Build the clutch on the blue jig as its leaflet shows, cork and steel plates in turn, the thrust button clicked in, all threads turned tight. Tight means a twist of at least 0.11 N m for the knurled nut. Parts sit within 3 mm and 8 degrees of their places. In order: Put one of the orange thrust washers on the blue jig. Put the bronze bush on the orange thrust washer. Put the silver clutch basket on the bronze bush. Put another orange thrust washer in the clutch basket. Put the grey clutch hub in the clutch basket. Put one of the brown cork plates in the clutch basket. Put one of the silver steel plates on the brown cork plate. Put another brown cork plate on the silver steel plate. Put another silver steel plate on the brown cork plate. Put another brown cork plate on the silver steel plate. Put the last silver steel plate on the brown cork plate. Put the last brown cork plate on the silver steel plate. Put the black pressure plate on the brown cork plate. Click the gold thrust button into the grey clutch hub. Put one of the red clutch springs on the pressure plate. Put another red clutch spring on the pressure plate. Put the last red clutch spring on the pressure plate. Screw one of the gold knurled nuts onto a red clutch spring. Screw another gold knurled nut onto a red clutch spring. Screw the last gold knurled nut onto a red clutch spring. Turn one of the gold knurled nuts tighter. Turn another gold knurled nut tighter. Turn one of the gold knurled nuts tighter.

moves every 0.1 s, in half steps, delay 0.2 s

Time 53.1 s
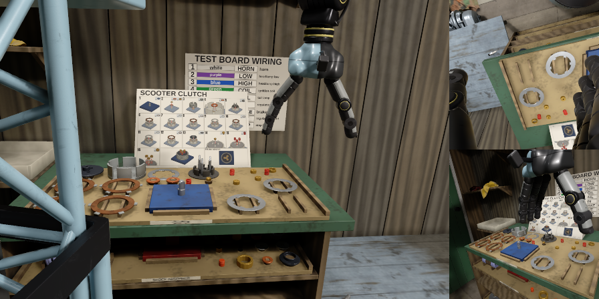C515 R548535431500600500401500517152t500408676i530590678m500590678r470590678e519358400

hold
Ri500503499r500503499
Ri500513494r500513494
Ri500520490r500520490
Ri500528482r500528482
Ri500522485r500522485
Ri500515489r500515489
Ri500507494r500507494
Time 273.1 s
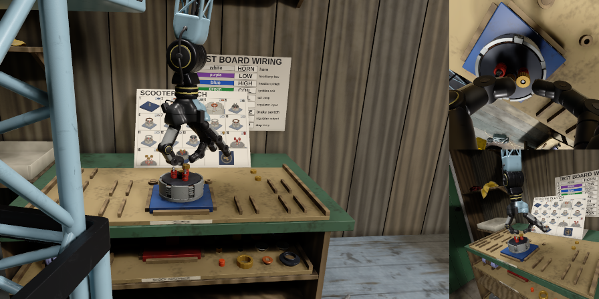C515 R477570464500600500567500574020t500477658i530624657m500520660r470625657e489386449

R498500501499384498500
R497500499499378498500
R499500498500378500500
R499500498500378500500
R499500498499378498500
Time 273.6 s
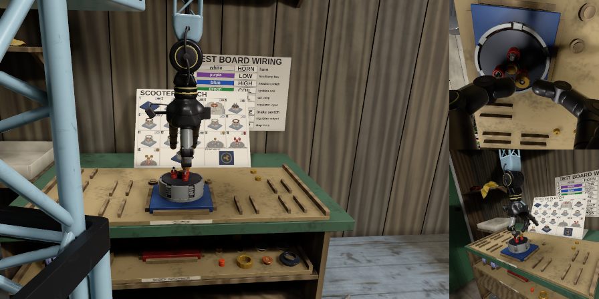C515 R477570464500600500473500596020t500477658i530624657m500520660r470625657e476385454

R499500498499378498500
R500500500500380500500
R500500500500380500500
R499498498500378500500
R499498498500378500500
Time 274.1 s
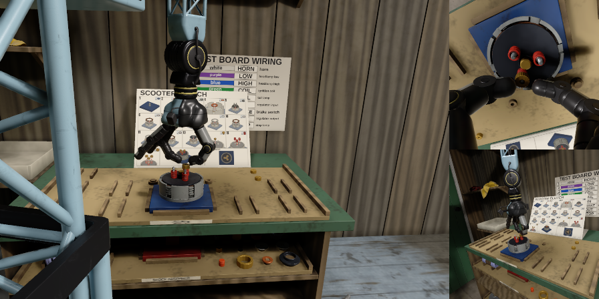C515 R477570464500600500402500520020t500477658i530624657m500520660r470625657e475385455

R499500498502384499500
R502500499502402499500
R499500498500420500500
R500500500499430498500
R500500500499430498500
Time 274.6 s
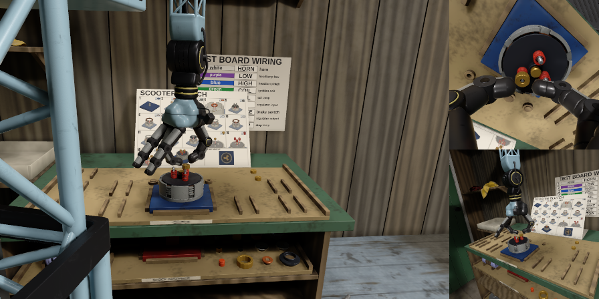C515 R477570464499600500430500429020t500477658i530624657m500520660r470625657e475385454

R502500499500430500500
R502498499500428500500
R504500499500428500500
R500504500500428500500
R500508500500436500500
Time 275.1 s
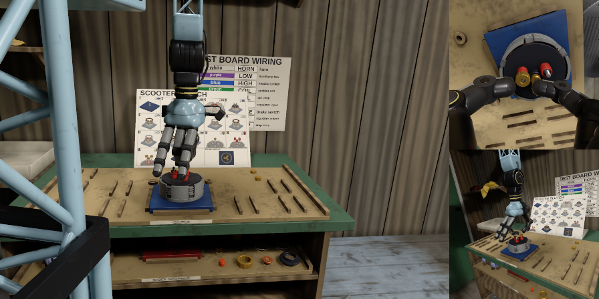C515 R477570464500600500487500401020t500477658i530624657m500520660r470625657e474385455

R501508497500458500500
R501506497500478500500
hold
hold
hold
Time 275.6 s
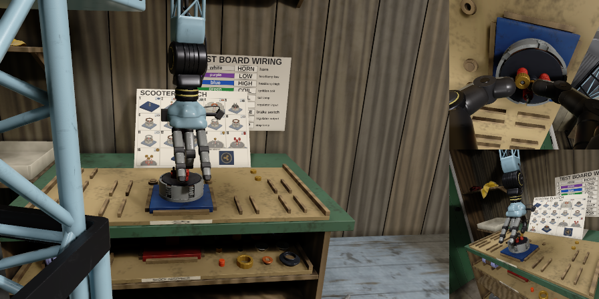C515 R477571463500600499527500404020t500477658i530624657m500520660r470625657e474386455

R501500502t500503500m500497500
Rt500505500m500495500
R503502501502500499500t500505500m500495500
R502502499502504499500t500504500m500495500
R499500498500520500500t500499500m500499500
R499500498500542500500t500501499i500499502m500496498r500498502
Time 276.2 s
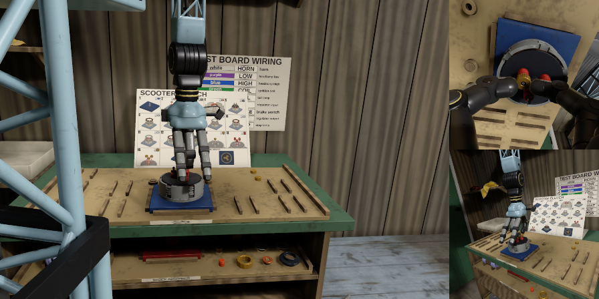C515 R477571464500600500527500404013t500480658i530624657m500517660r470625657e473386456

R499502498500572500500t500502498i500495505m500495497r500493506
R498502501500594500500i500493506
R498502501498610501500t500504498m500495498r500492506
R498500501500618500500i500495504m500494497r500492506
R498500501500622500500t500505498i500492506m500493497r500492506
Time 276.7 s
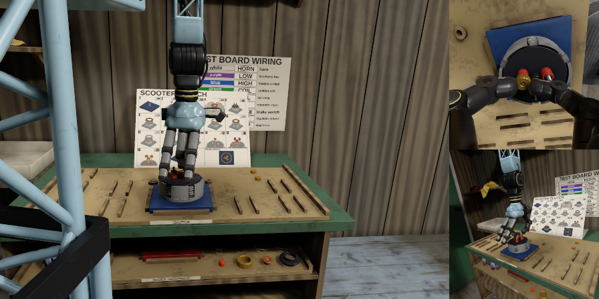C515 R477571464500600500481500402012t500480658i530621661m500516660r470620661e473386456

R499502503500622500500m500492496r500492505
R499502503501622502500i500492505r500492505
R499502503501622502500t500505497i500493504r500492505
R499502503500622500500i500493504r500492505
R499502504500622500500i500492504r500492505
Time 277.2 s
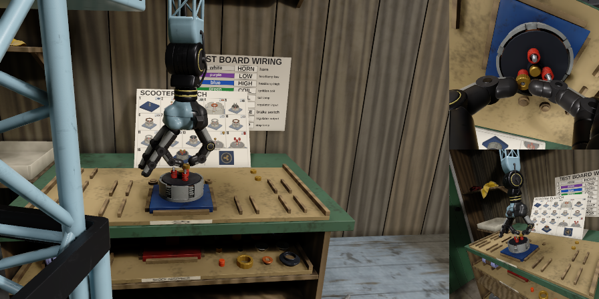C515 R477572464500600500404500471012t500480658i530610668m500516660r470608669e474386456

R499502504501622502500i500492504r500494503
R501502504501622502500
R503502501501622502500i500494503
R501500502500622500500r500498501
R503500501500622500500
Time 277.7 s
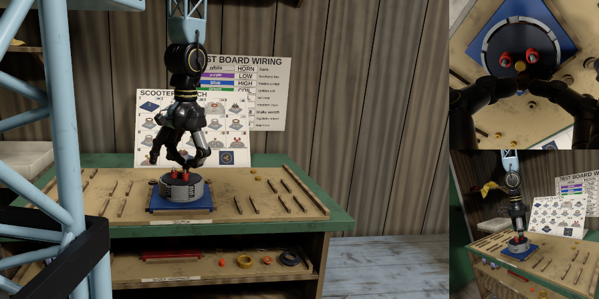C515 R477572464500600500423500564012t500480658i530600674m500516660r470598675e475387455

R503500501500622500500r500497501
R503500501501622502500
R502500499501622502500
R502500499500622500500
R502500499500620500500e540502487
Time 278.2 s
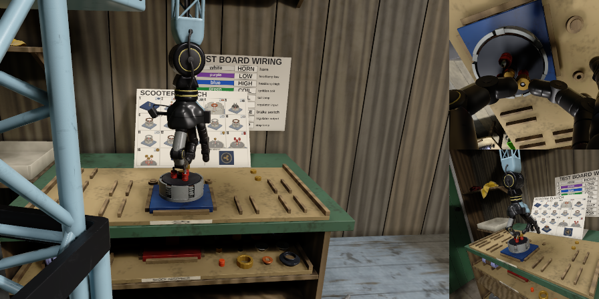C515 R477572464500600500532500595012t500480658i530595676m500515660r470595676e476387455

R502500499500612500500
R501500497501602502500e592510466
R501500497500596500500
R499500498500592500500
R499500498500590500500e563514473
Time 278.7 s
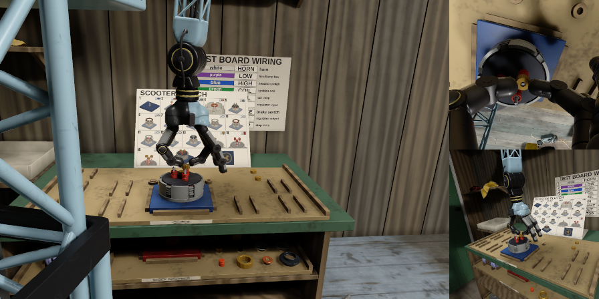C515 R477572464500600500598500521012t500480658i530595676m500516660r470594676e486387451

R499500498501590502500
R499500498503590501500
R499500498502590499500
R497500499500592500500
R497500499500592500500
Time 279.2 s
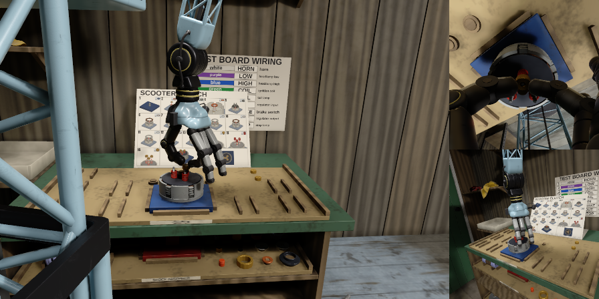C515 R477572464500600500582500443012t500480658i530595676m500516660r470594676e502391444

R498500501501590502500
R498500501500590500500e543518476
R498500501500590500500
R498500501500590500500
R498500501502590499500
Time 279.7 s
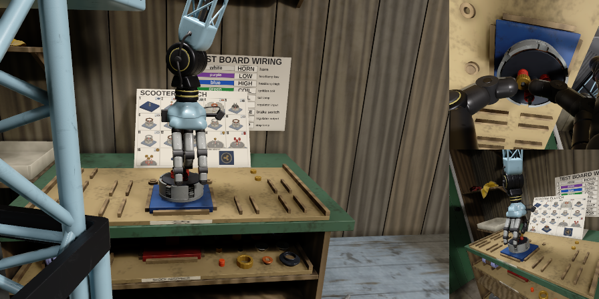C515 R477572464500600500515500401012t500480658i530595676m500516660r470594676e513395438

R498500501500590500500
R498500501501584502500e535522478
R498502501501574502500
R498500501500552500500
R498500501500528500500
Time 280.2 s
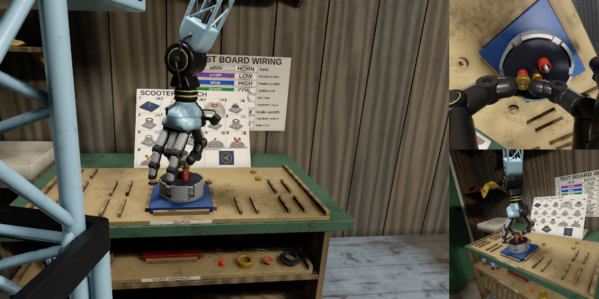C515 R477572464500600500440500420012t500480658i530595676m500516660r470594676e520399433

R498500501500512500500
hold
hold
Rt500504498m500494497
Rt500501499m500498499
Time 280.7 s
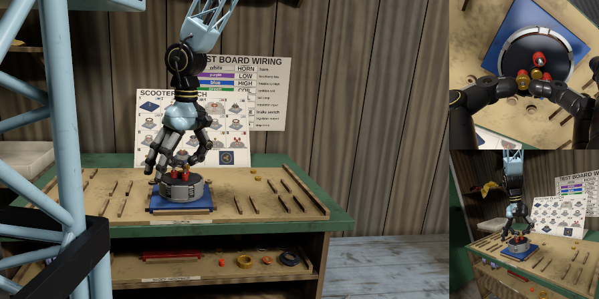C515 R477572464500600500421500439012t500480658i530595676m500516660r470594676e523401432

Rt500499500m500501500
hold
Rt500499500m500502500
Rt500498500m500502500
Rt500497500m500503500
Rt500498500i500513493m500504500r500514493
Ri500519489m500503500r500520489
Ri500519489r500519489
Ri500514491r500513491
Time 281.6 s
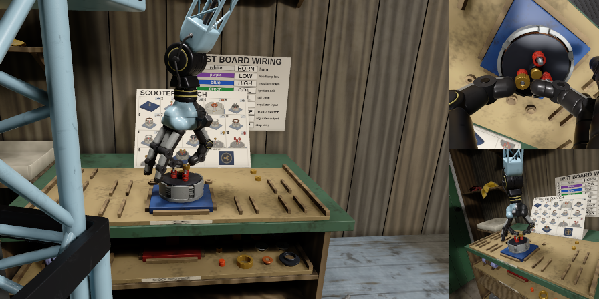C515 R476572464500600500421500438018t500477658i530597675m500519660r470597675e523401432

hold
R500498500500496500500r500504497
R500494500502480499500i500501499
R500492500501458497500i500502498r500502498
R500492500501434497500i500504496r500503497
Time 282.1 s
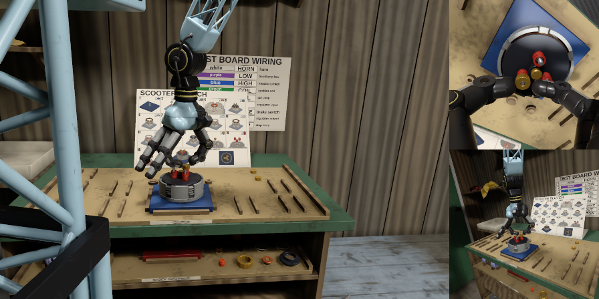C515 R477572464500600500422500438020t500477658i530619662m500520660r470618663e523401432

R500494500500416500500i500505496r500505496e475476513
R504494499502406499500i500503497
R502496499502404499500i500503497r500503498
R501500497502404499500i500505496
R501500502502404499500i500509492
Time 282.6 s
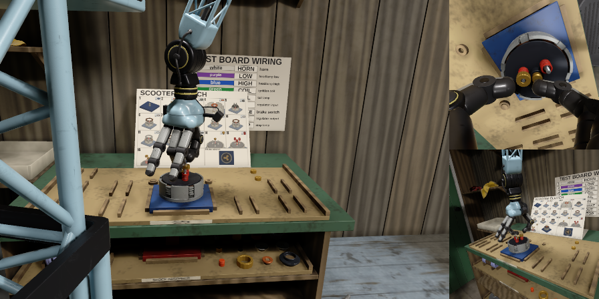C515 R477570464500600501471502404020t500477658i530619662m500520660r470624658e517396434

R502500499502406499500i500509492r500501499
R502498499500408500500i500505496e448476528
R501498502501408502500
R501500504501408502500e422476538
R500502500501412502500r500502498e405480544
